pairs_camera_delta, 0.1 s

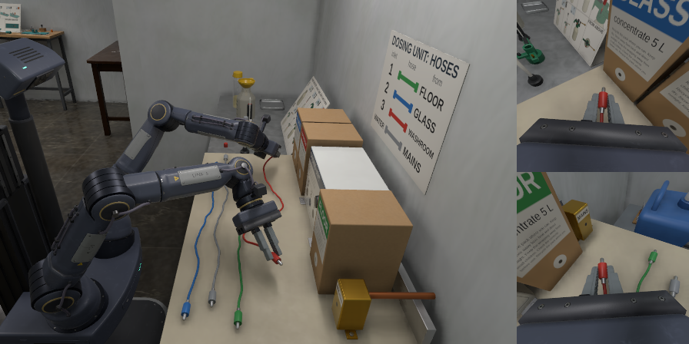R 36 200 863, 41 88 -22, -82 25 -51, 16. L 63 -72 1343, 45 24 86, 79 34 -51, 16. Base. Camera 1537, 4 -86 -50

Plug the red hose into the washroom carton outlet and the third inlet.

R: position x=+2 y=-19 z=+23 rotation rx=+0.9 ry=-8.2 rz=-4.7 grip=-16 | L: position x=-4 y=+1 z=-16 rotation rx=-0.9 ry=+6.8 rz=+4.1 grip=-16 | base forward=+0 left=+0 turn_left=+0.0
